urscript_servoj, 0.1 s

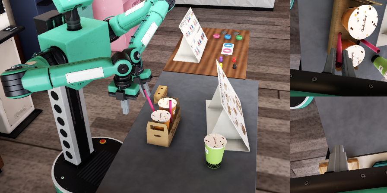R joints 120 51 -108 98 -70 93 -59, 582 -300 309, -1 0 -100, 97 25 -1, 0. L joints 122 8 -114 111 97 -69 21, 501 -30 211, 30 8 -95, 92 23 31, 12. Torso joints 604. Base. Camera 1228 -1093 1028, -48 69 -54, 84 54 -5
servoj([2.0964, 0.8825, -1.8849, 1.7145, -1.2296, 1.6268, -1.0343]) # right
rq_move(255) # right
servoj([2.1294, 0.1465, -1.9938, 1.9343, 1.6892, -1.2083, 0.3729]) # left
rq_move(227) # left
set_torso([0.604])
set_base([0.000, 0.000, 0.0000])

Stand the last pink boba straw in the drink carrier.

servoj([2.0969, 0.8832, -1.8848, 1.7154, -1.2296, 1.6269, -1.0341]) # right
servoj([2.1045, 0.1700, -1.9867, 1.9042, 1.7210, -1.2072, 0.3150]) # left
rq_move(235) # left
set_base([0.000, 0.000, -0.0005])
